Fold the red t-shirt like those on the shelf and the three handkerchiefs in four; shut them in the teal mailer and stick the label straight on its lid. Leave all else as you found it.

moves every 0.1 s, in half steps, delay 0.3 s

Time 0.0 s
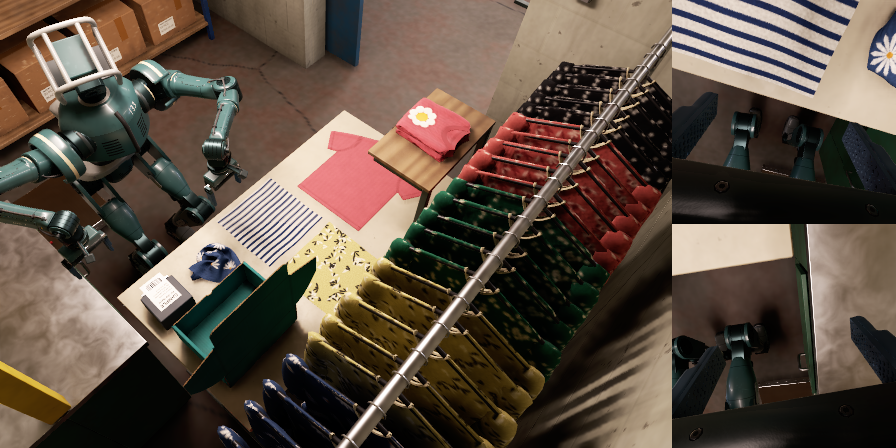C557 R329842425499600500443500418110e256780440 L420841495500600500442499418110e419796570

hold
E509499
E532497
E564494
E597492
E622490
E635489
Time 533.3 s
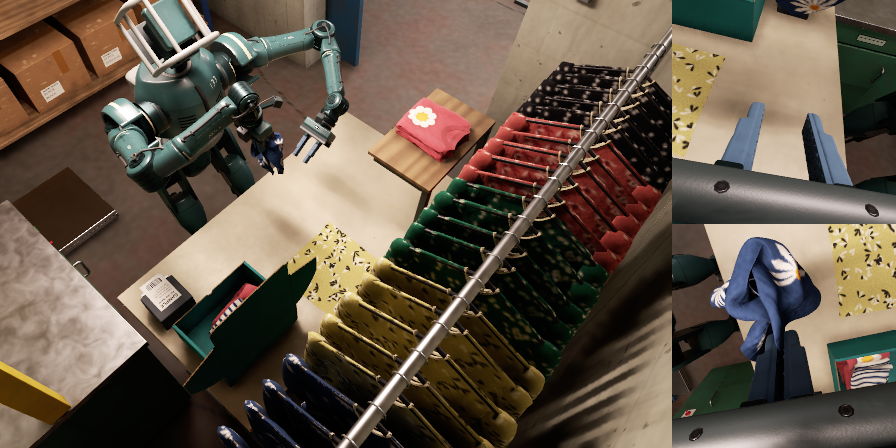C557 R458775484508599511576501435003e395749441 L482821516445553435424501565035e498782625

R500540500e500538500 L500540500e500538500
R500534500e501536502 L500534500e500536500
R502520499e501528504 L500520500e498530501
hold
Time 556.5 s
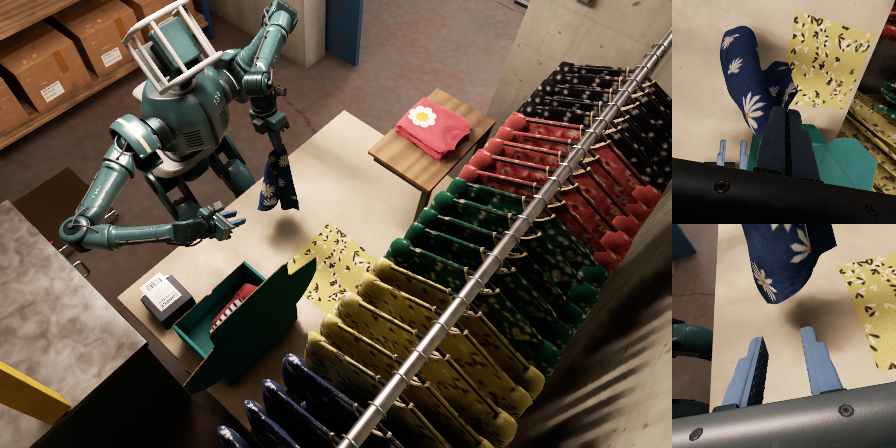C557 R438826461553558562576500435030e334800427 L469777490520596483573474437002e468727574

hold
hold
hold
hold
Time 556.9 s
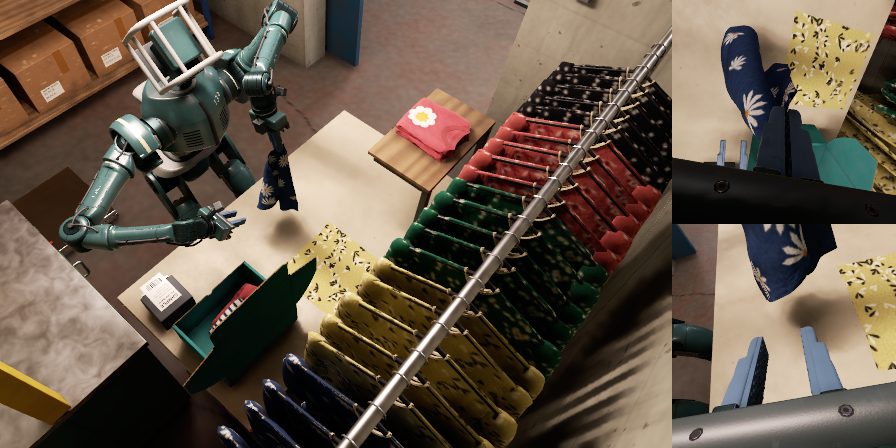C557 R438826461553558562576500434030e334800427 L469777490520596483573474437002e468727574

hold
hold
hold
hold
hold
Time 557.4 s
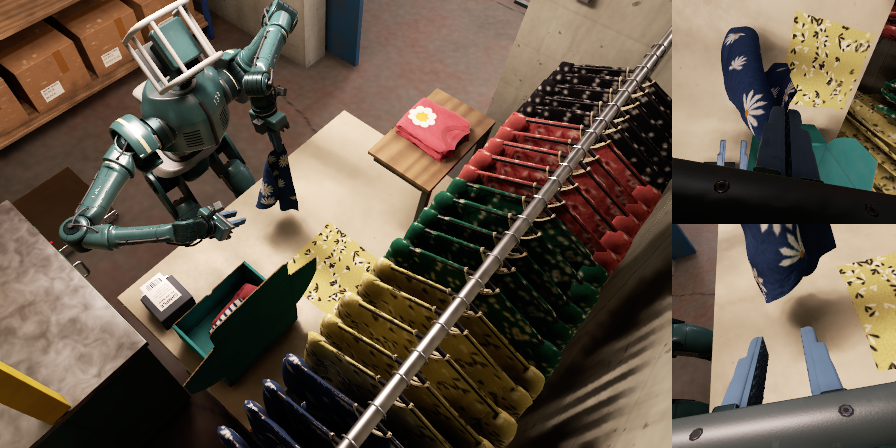C557 R438826461553558562576500434030e334800427 L469777490520596483573474437002e468727574

hold
hold
hold
hold
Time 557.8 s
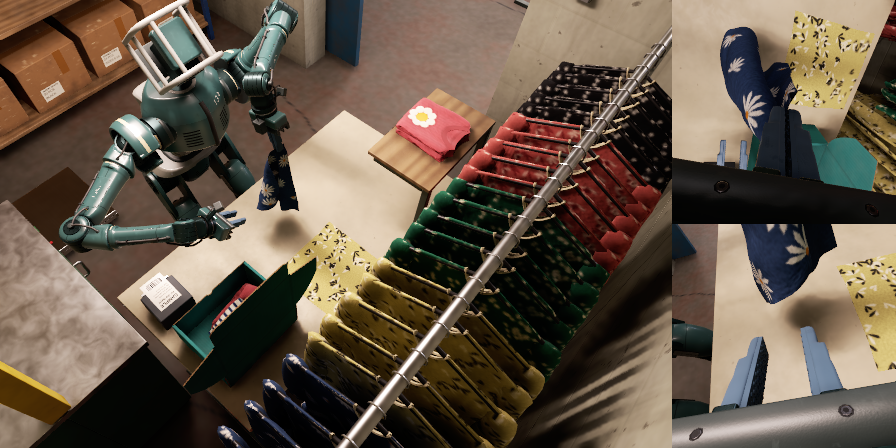C557 R438826461553558562576500434030e334800427 L469777490520596483573474437002e468727574

hold
hold
hold
hold
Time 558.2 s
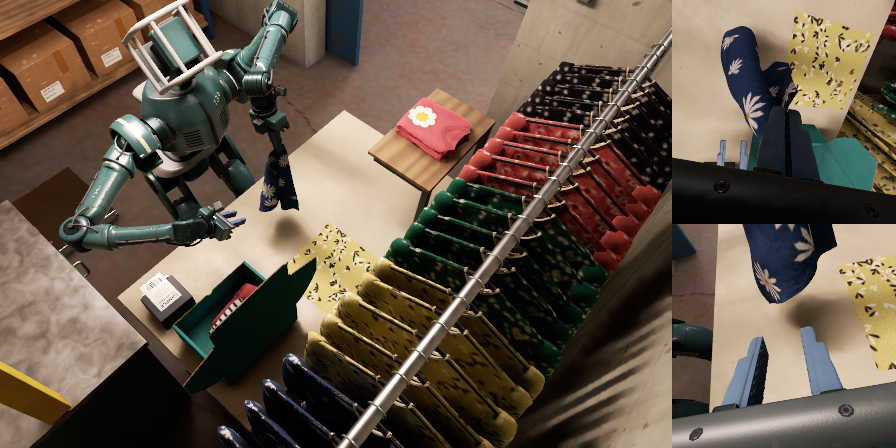C557 R438826461553558562576500435030e334800427 L469777490520596483573474437002e468727574

R500502500502500499500 L500500500502512499500
R502502499503500497500 L500500500503526497500
R502502499503500497500 L502500499503530497500
R502504499503498497500 L500500500503530497500
R502504499503498497500 L500500500503532497500
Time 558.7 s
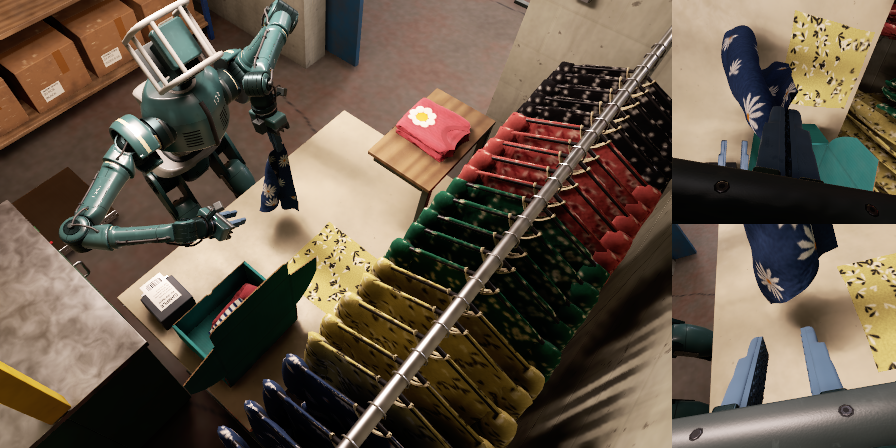C557 R438827461554557562576500435030e334800427 L469777490520596483569474432002e470728574

R502504499503500497500 L500500500503532497500
R502502499503500497500 L500502500503530497500
R502502499503500497500 L500500500503530497500
R500504500503500497500 L500500500503530497500
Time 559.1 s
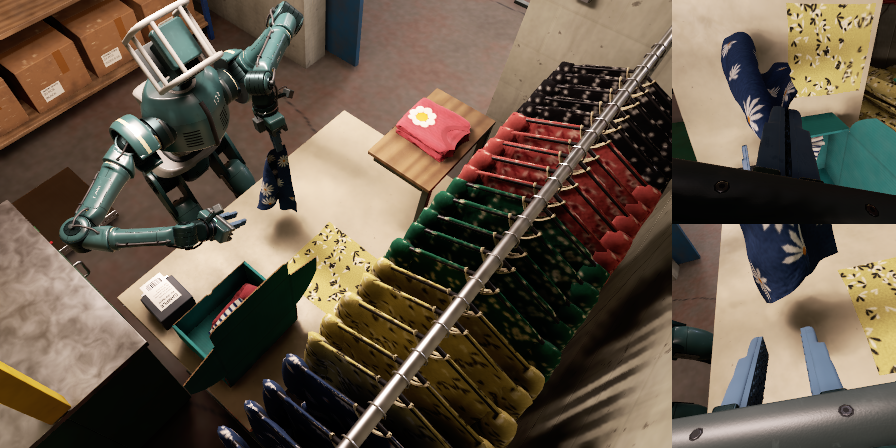C557 R438827460554555564576500435030e334801427 L470777490518596480550474417002e473730575

R500504500 L500500500503530497500
R502504499503500497500 L500500500503532497500e507506502
R502504499503500497504 L500500500503532497500
R503504500503500497500 L500500500502530496500
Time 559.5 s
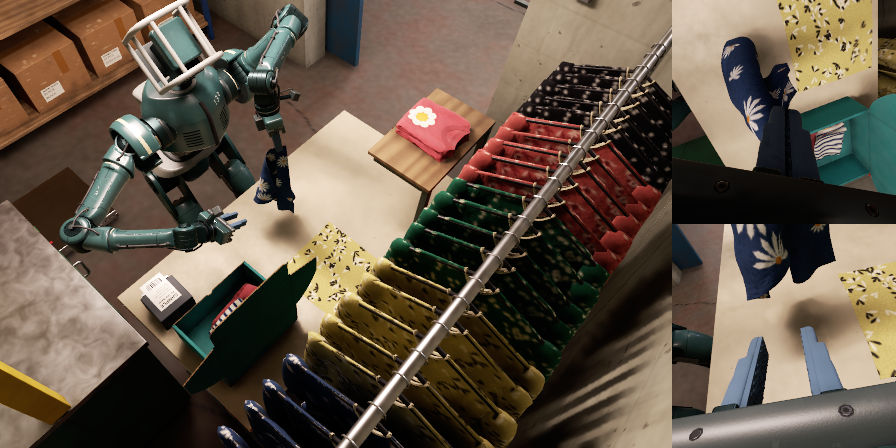C557 R439828460555552565576500435030e333801427 L469777490515597479529475408002e477733575

L501500502502530496500
R505504503502498499500 L501500502502530496500
R507506505502498499500 L500500500502530496500
R507506505503500497500e502496499 L500500500500530494500
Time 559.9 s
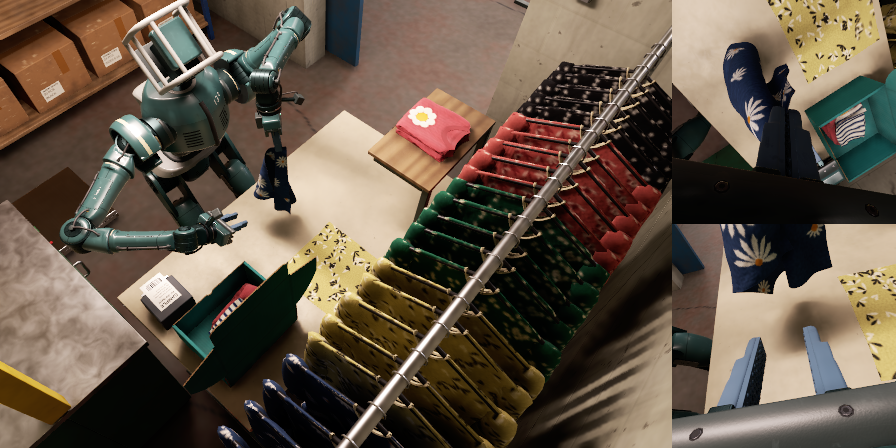C557 R439829460556550566576500435034e333802427 L470777490512597477506476403002e479734576

R505506503e504496499 L501500502499530496500
R504506505502500499500 L501500502499530496500
R507506505502500499500 L503500500500532497500
R507506505502500499500 L501500502502532496500
